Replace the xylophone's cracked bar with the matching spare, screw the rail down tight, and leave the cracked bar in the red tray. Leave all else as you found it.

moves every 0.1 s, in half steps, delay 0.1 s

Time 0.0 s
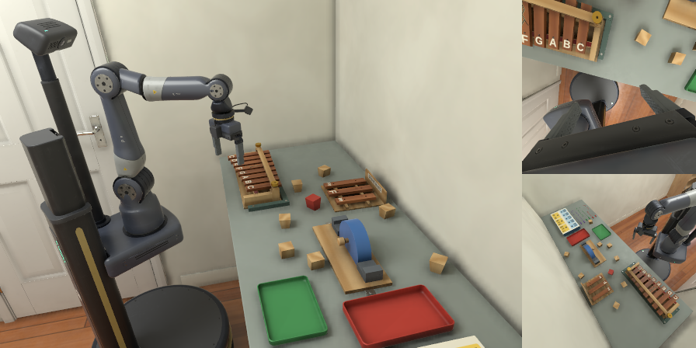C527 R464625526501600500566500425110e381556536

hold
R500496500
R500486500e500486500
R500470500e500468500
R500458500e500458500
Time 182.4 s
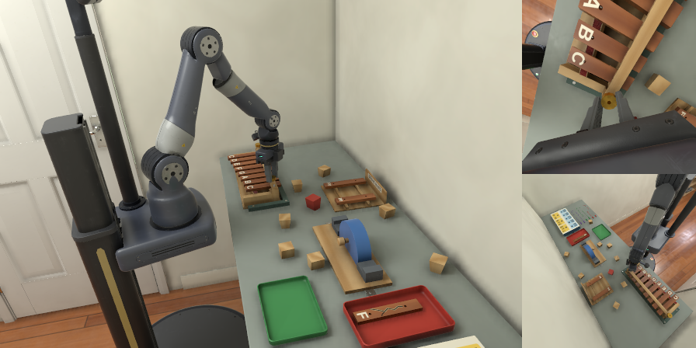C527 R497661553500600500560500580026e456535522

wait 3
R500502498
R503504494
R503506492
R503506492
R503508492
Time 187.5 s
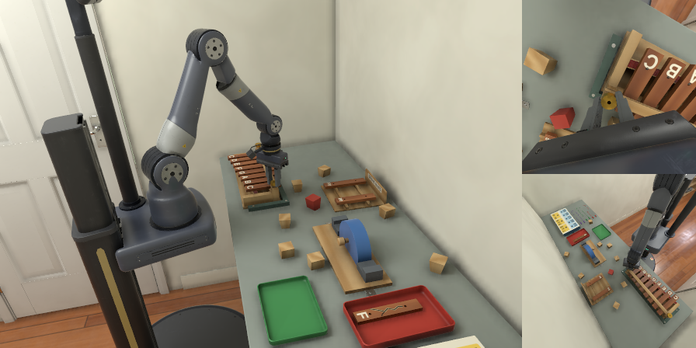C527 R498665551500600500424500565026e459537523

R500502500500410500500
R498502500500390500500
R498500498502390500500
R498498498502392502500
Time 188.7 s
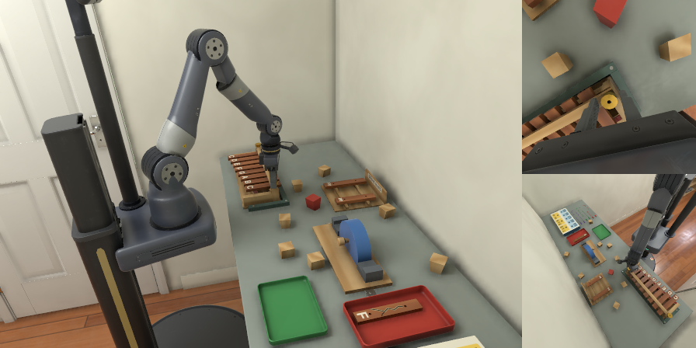C527 R498665551500600500501500400040e459537524

R500498500502392500500
R498498498502390500500
R498498498500392500500
R500498498500392500500
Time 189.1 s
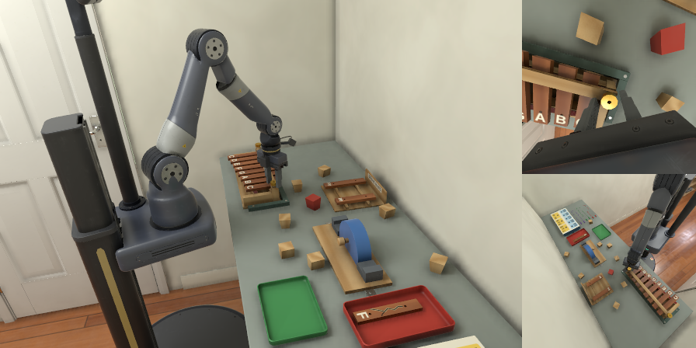C527 R498665551500600501574500433040e459537523

R500500500500390500500
R498500498500392500500
R498498498500390500500
R500498498500392500500
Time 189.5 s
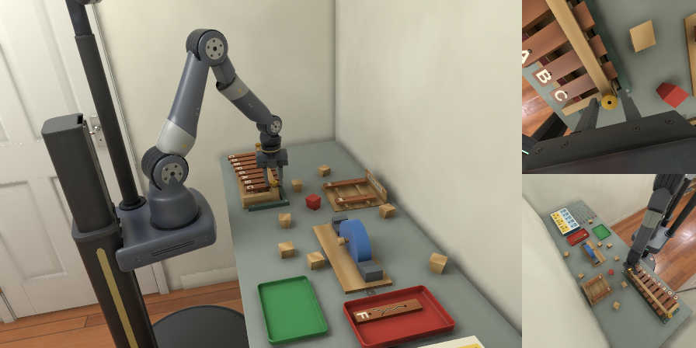C527 R498665551500600500600500508040e459537523

R500500500500390500500
R500500500500390500500
R498498498500390500500
R498498498500390502500
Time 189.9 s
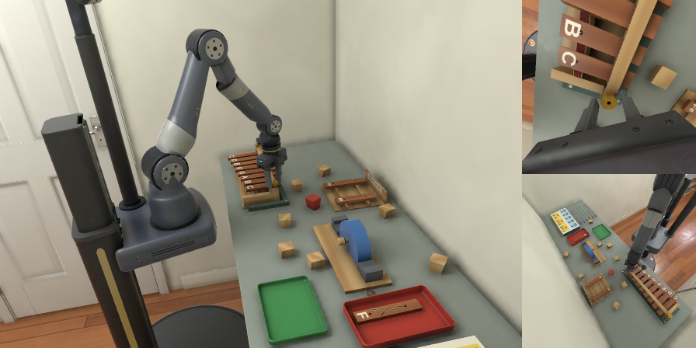C527 R498665551500600500562500578040e459537524

R500498498500390502500
R500498498502392500500
R500500498502400500479
R500500500500436500500
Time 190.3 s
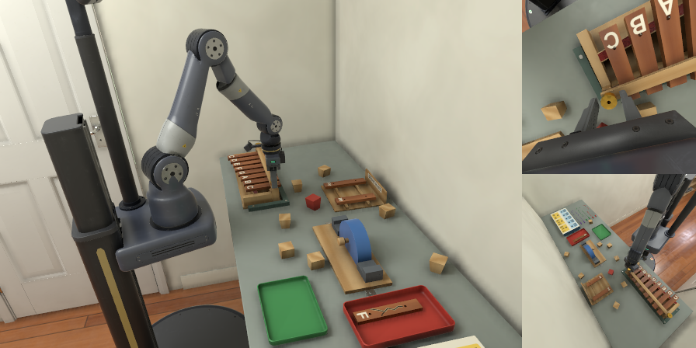C527 R498665551500600500485500599040e459537523

R500498500500484500500
R500498500500542500500
R500498500500588498500
R500498500500606498500
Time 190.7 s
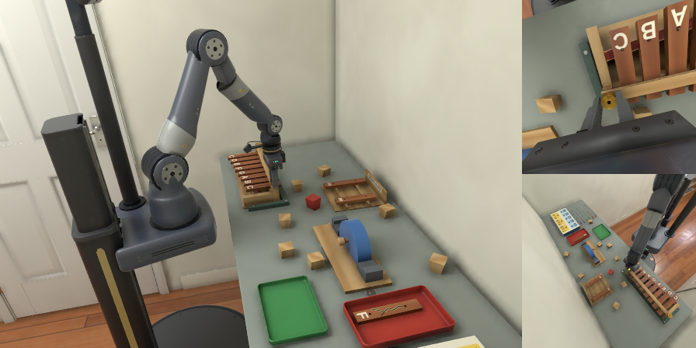C527 R498665551500600500490500599027e459537524

R500498500500608500500
R500498500500608500500
R500498500500608498500
R500498500500608498500
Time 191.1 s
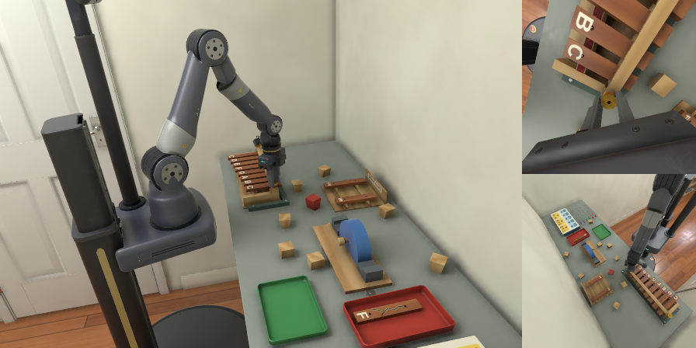C527 R498665551500600500565500576027e459537524

R500498500500610500500
R500498500500610500500
R500498500500610500500
R498498500500608500500
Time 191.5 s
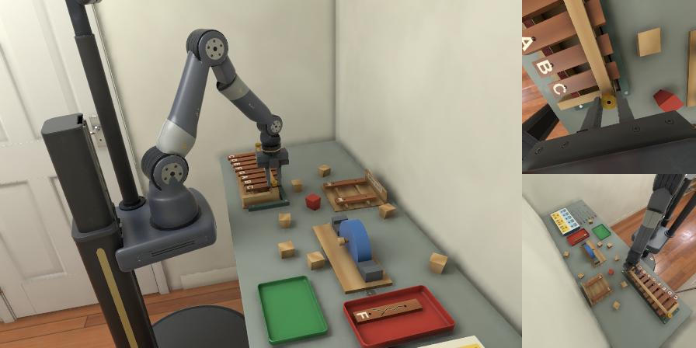C527 R498665551500600500600500504027e459537524

R498498500500612498500
R498498500500608498500
R498498500500610500500
R498498500500610500500
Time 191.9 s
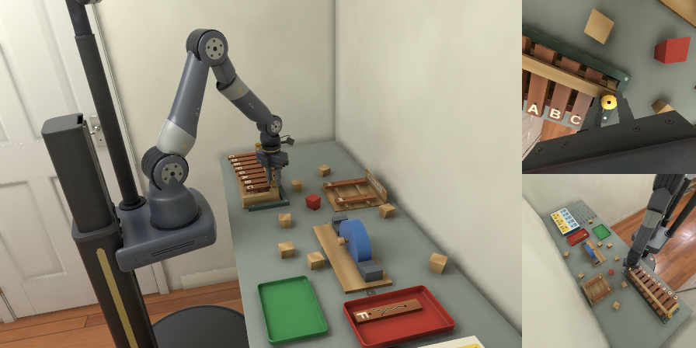C527 R498665551500600500571500429027e459537524

R498498500500610500500
R498498500500608500500
R498498500500610500500
R498498500500610500500
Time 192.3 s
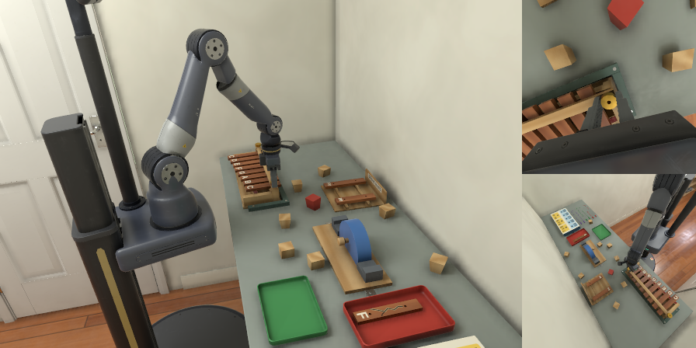C527 R498665551500600500496500400027e459537523

R498498500498610500500
R498498500498612500500
R498498500500610500500
R498498500500606500500
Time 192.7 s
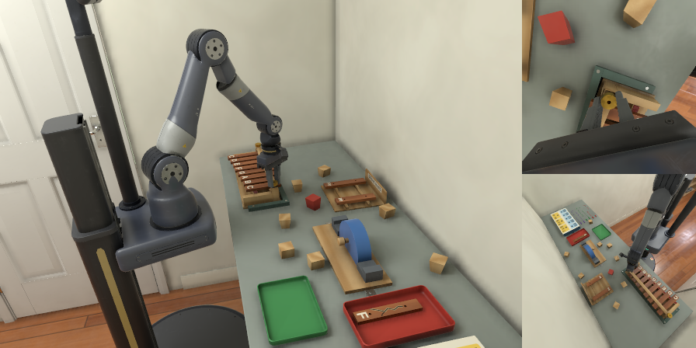C527 R498665551500600500423500436027e459537524

R498498500500608500500
R500498500500610500500
R500498500500610500500
R500498500500610498500
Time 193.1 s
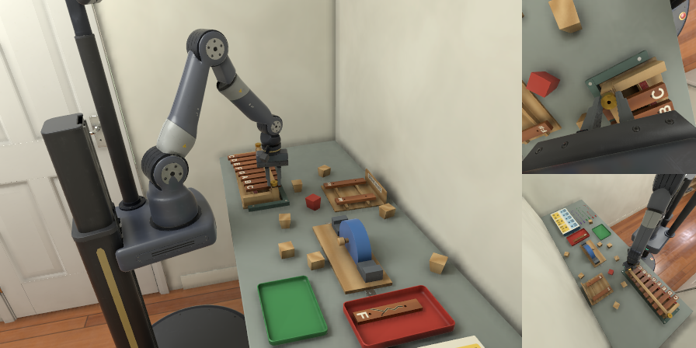C527 R498665551500600500401500512027e459537524

R500498500500602498500
R498498500500564500500
R498498500500522500500
hold
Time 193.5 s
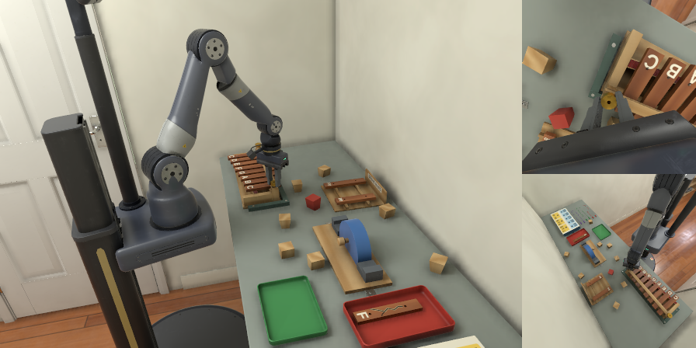C527 R498665551500600500424500565027e459537524

hold
R500498500500454500514
R500498500500408500500
R498498500500390500500
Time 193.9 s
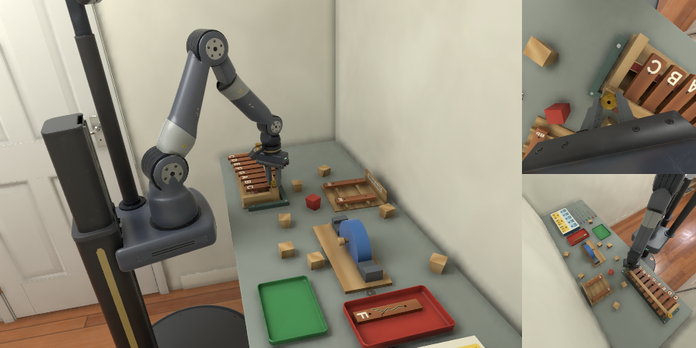C527 R498665551500600500412500547032e459537524

R498500498500388500500
R498500498500390500500
R498500498500390500500
R500498498502390502500
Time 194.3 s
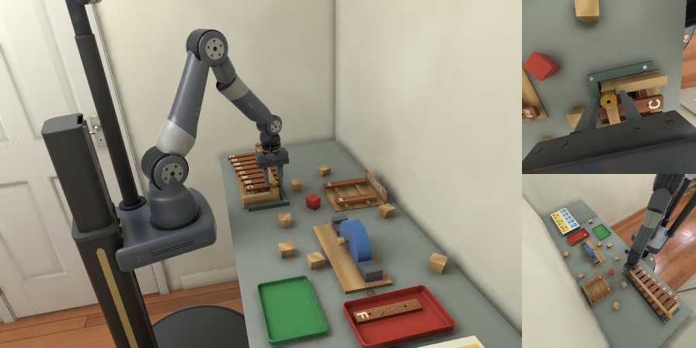C527 R498665551500600500406500466041e459537524

R500498498500390502500
R500500498500390500500
R498500498502390500500
R498498498500390500500
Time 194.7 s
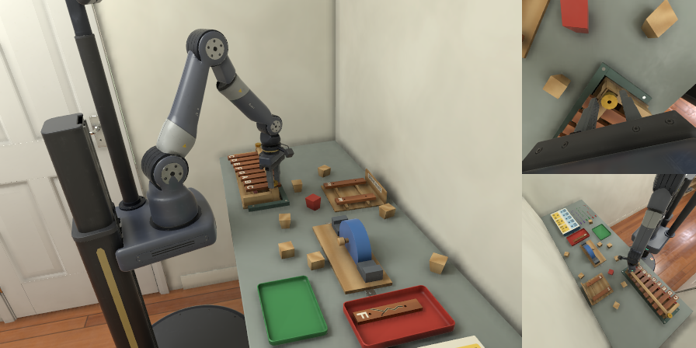C527 R498665551500600500461500408041e459537524

R498498498500390500500
R498500500500390502500
R500500498500392502500
R500498498500390500500
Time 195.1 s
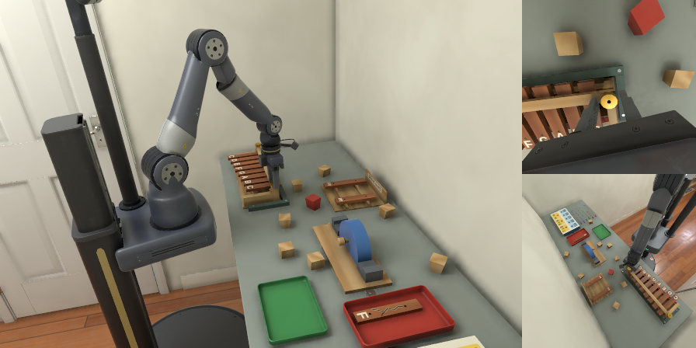C527 R498665551500600500542500409041e459537524

R500498498502390500500
R498498500502392500500
R500500500500392500500
R500500498500388500500
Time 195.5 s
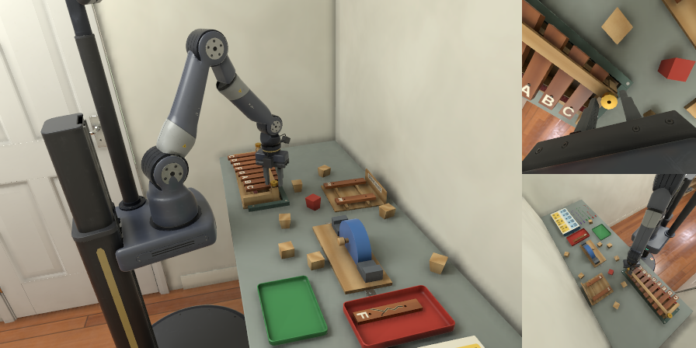C527 R498665551500600501595500468041e459537523

R500500498500388500500
R498498498500390500500
R498498500500388500500
R498498498500392500500
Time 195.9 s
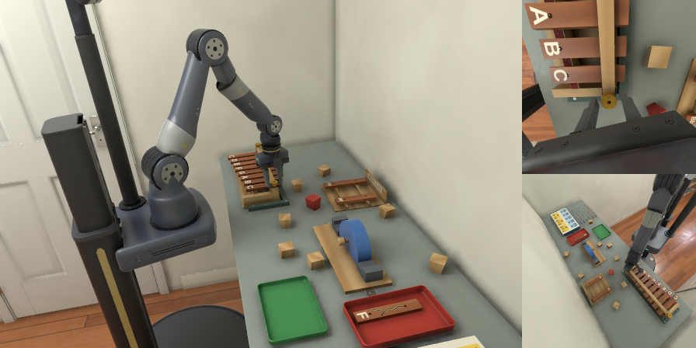C527 R498665551500600500587500549041e459537524

R500500498500390500500
R500500498500390500500
R500498500500392502500
R498498500500390502500
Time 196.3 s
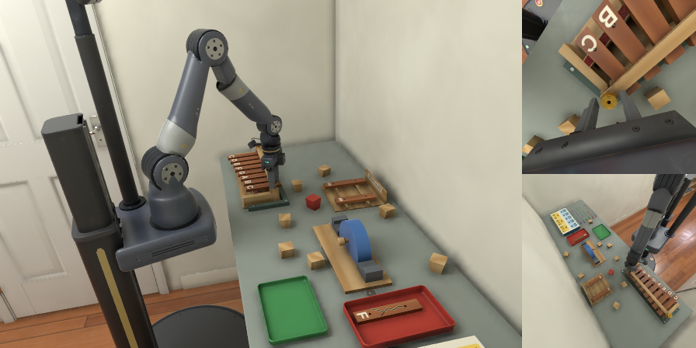C527 R498665551500600500522500597041e459537524

R498500498502398500479
R500500498502436500500
R500498498500486500500
R498498498500542500500
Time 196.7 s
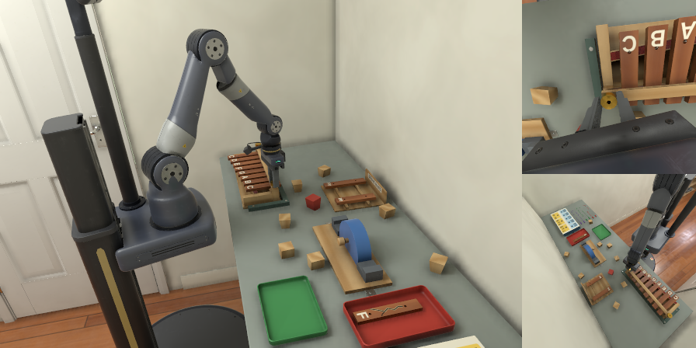C527 R498665551500600500465500594028e459537524

R498498500500588498500
R498498500500608500500
R498498500500610500500
R500498498500608500500
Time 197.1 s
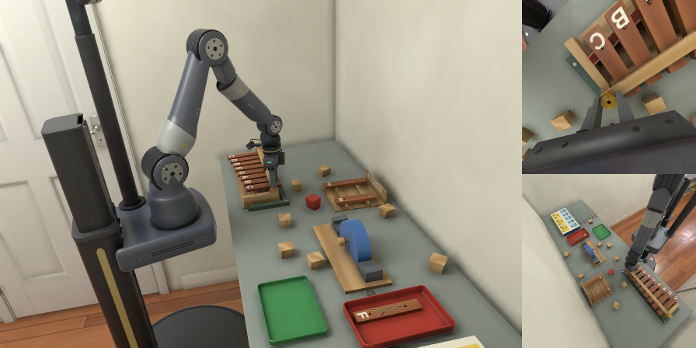C527 R498665551500600500527500596027e459537523

R500498498500610500500
R500498500498612500500
R500498500498612500500
R500498500500610500500
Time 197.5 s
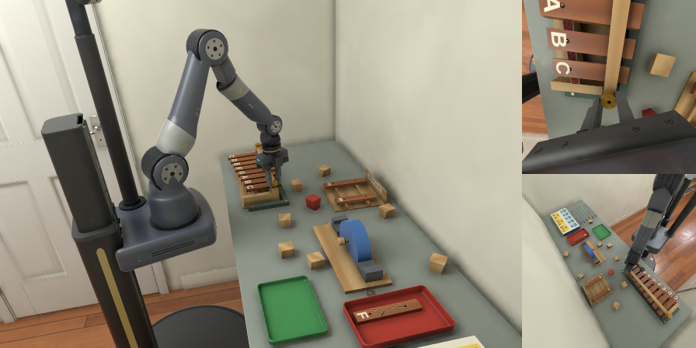C527 R498665551500600500589500545027e459537524

R500498500500610500500
R500498500500612498500
R500498500500610498500
R500498500500610498500
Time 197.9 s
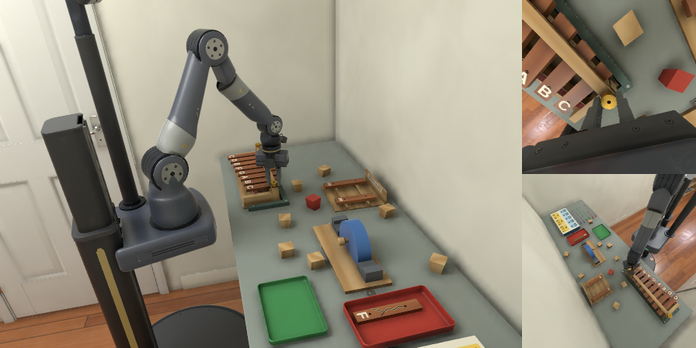C527 R498665551500600500594500465027e459537524

R500498500500610500500
R500498498500610500500
R500498498500610498500
R500498498498610498500
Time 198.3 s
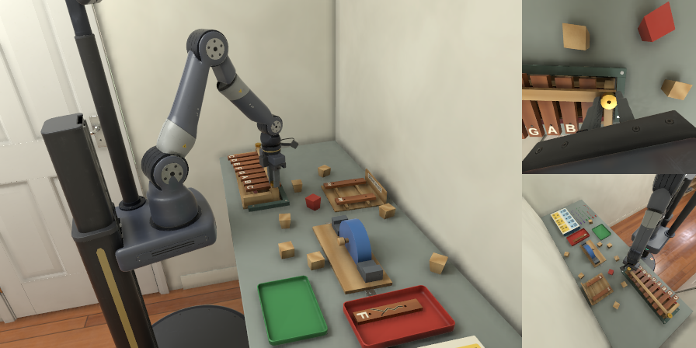C527 R498665551500600500537500407027e459537524

R500498500498610500500
R500500500500610500500
R498500500500612500500
R498500498500610500500
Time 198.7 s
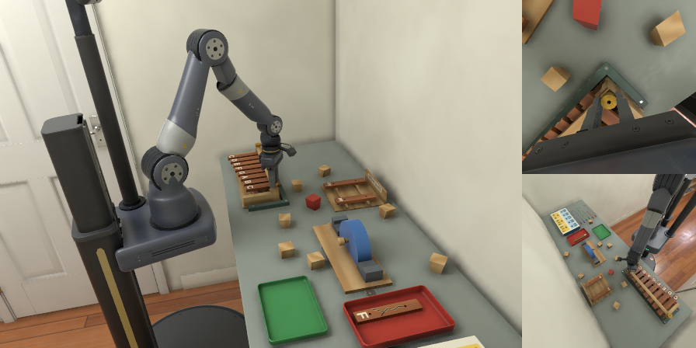C527 R498666551500600500457500410027e459537524

R498498498498608500500
R498498498498612500500
R498500498500610500500
R498500500500612500500
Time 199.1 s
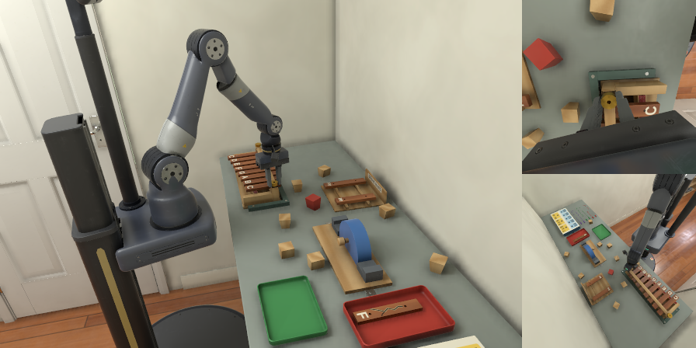C527 R498666551500600500404500471027e459537524

R498500498500610500500
R498500498498608498500
R498498498498602500500
R498498498500566500500
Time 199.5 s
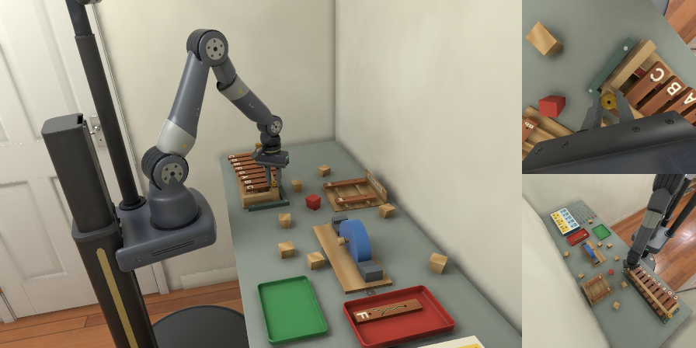C527 R498666551500600500413500550027e459537524

R500498500500524500500
hold
hold
R500498498500454500513
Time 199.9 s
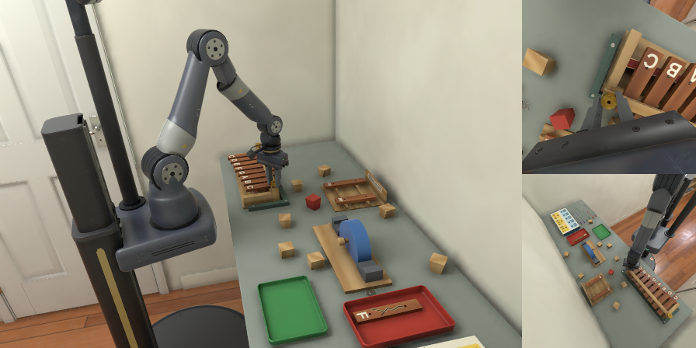C527 R498666551500600500425500566027e459537524

R500498498500408500500
R498498500502392500500
R498500500502388500500
R500500498500390500500
